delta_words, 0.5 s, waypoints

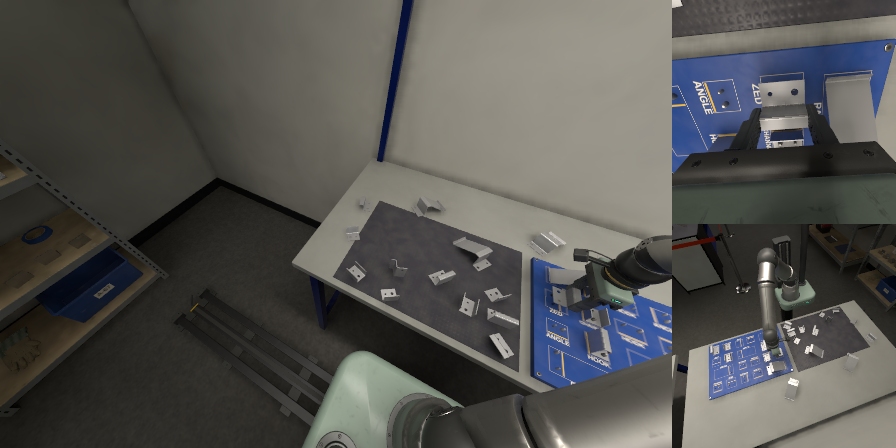R 655 603 237, -1 100 0, 48 0 88, 53. Base. Camera 660, 0 77 64, 100 0 0

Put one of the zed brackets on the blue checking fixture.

R down 23 tipaway 0 close 11 B500500500
